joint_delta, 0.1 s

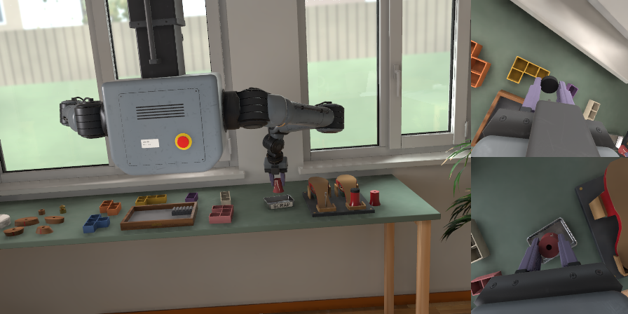R joints 69 53 -84 97 -63 -30 -48, 567 -308 92, 40 -5 -91, -12 -99 0, 35. L joints 89 40 -97 83 -62 -18 155, 659 250 176, 45 0 -89, 37 -91 18, 34. Torso joints 495. Base. Camera -1290 -316 655, 97 10 -23, 8 -99 -8

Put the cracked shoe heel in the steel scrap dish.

R491498497494514497492489 L500500500500500500500486 B500500500
